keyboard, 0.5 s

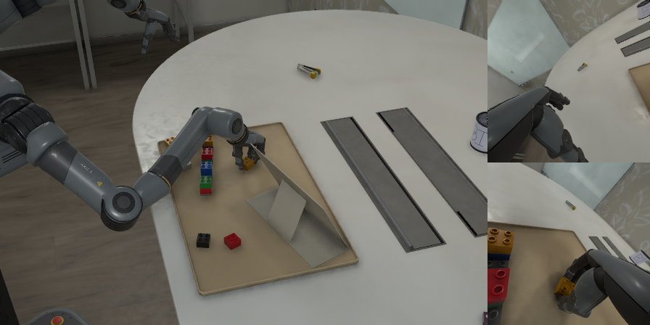R 5 1141 1463, 0 100 0, 65 1 76, 29, tips 17 24 124, 25 69 125, 6 69 125, -13 40 67. L -258 914 1741, 0 100 0, -68 0 -73, 96, tips 17 13 122, 29 -106 123, 6 -107 125, -18 -107 121. Camera 2225, 0 62 79, 100 0 0

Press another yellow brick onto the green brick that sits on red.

R> a15 r38 s16 q9 x18 thumb 5 35 -15 index -2 -17 -6 middle 0 -16 -7 ring 0 0 -5
